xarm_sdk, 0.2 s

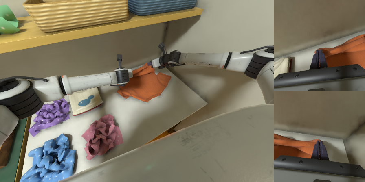R 676 -325 883, 78 12 -62, 15 -99 0, 3. L 640 -75 883, 79 -5 -62, -6 -100 0, 3. Base. Head -20 52. Camera 141 -26 1313, 58 -21 -79, -34 -94 0
right.set_servo_cartesian([675.6, -324.6, 883.3, -179.9, -52.0, 8.4])
right.set_gripper_position(21)
left.set_servo_cartesian([639.5, -75.5, 882.7, -179.9, -51.9, -3.5])
left.set_gripper_position(23)
base.move(0.0, 0.0, 0.0)
head.move(-19.9, 52.1)

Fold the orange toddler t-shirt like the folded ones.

right.set_servo_cartesian([654.8, -328.1, 866.8, -179.9, -49.4, 8.5])
right.set_gripper_position(11)
left.set_servo_cartesian([618.7, -78.7, 866.0, -179.5, -49.4, -3.8])
left.set_gripper_position(1)
